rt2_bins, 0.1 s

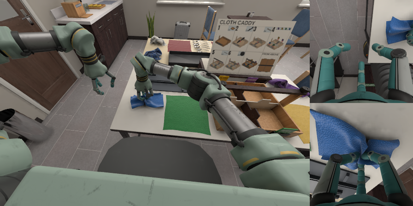R 523 109 31, 0 0 -100, 8 100 0, 4, tips 0 -12 144, 8 4 143, -9 5 143. L 486 311 139, 0 0 -100, 49 -87 0, 59, tips 0 38 147, 33 -19 147, -33 -19 147. Base. Head 5 52. Camera 102 9 530, 61 5 -79, 9 -100 0

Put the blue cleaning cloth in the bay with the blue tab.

0 128 128 132 128 128 128 249 128 128 128 128 128 128 128 128 128 128 128 128 128 128 128 148 128 128 128 128 128 128 128 128 128 128 128 128 128 128
